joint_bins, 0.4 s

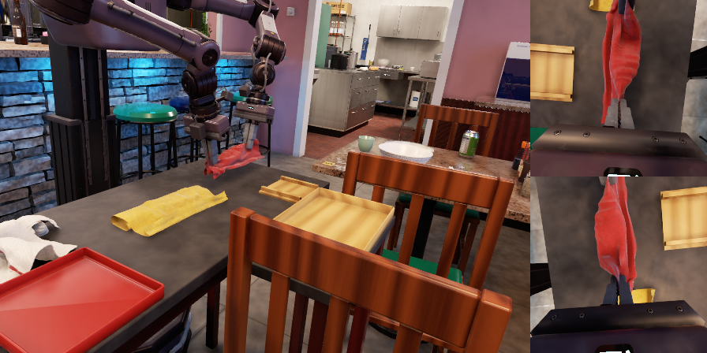R joints 76 23 -104 101 -58 -14 -106, 389 22 80, 1 26 -97, 100 0 1, 3. L joints 78 62 -106 114 -56 -6 -132, 386 196 87, 0 -26 -97, -100 0 0, 2. Torso joints 810. Base. Camera 987 -743 379, -47 82 -33, 85 52 8

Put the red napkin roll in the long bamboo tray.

136 131 133 129 119 137 130 8 134 125 134 126 119 136 133 8 128 128 128 128
